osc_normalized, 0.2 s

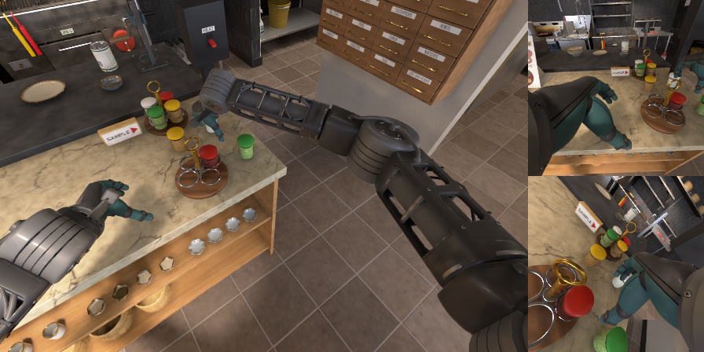R 756 -309 130, 5 -17 -98, 100 2 4, 81, tips 15 -1 124, 24 94 126, 6 95 125, -10 41 66. L 619 -25 173, 12 -51 -85, -99 -15 -5, 84, tips 15 3 125, 23 -96 125, 7 -96 125, -10 -40 66. Head -41 52. Camera 217 -50 627, 47 -41 -78, -66 -75 0

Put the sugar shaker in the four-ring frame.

[0.081, -0.119, 0.017, -0.188, -0.002, 0.106, -0.69, 0.000, 0.000, 0.000, 0.000, 0.000, 0.000, 0.000, 0.000, 0.000, 0.000, 0.000, 0.000, 0.000, 0.000, 0.000, 0.000, 0.000, 0.000, -0.75, 0.000, 0.000, 0.000, 0.000, 0.000, 0.000, 0.000, 0.000, 0.000, 0.000, 0.000, 0.000, 0.000, 0.000]
